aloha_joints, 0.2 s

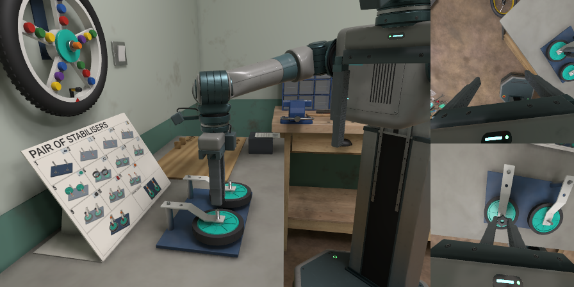R joints 79 13 -77 80 77 -99 109, 663 -19 117, -1 -1 -100, -69 -72 1, 28. L joints 107 52 -89 107 104 -100 71, 563 302 303, 0 0 -100, 26 -97 0, 128. Torso joints 679. Base. Camera 978 519 442, -48 -83 -29, -86 51 -4
[1.866, 0.906, -1.560, 1.869, 1.811, -1.747, 1.245, 1.00, 1.374, 0.233, -1.343, 1.399, 1.348, -1.721, 1.896, 0.22, 0.679, 0.000, 0.000, 0.000]

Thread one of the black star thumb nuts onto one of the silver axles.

[1.866, 0.906, -1.560, 1.869, 1.812, -1.747, 1.246, 1.00, 1.358, 0.230, -1.349, 1.388, 1.327, -1.698, 1.887, 0.00, 0.679, 0.000, 0.000, 0.000]
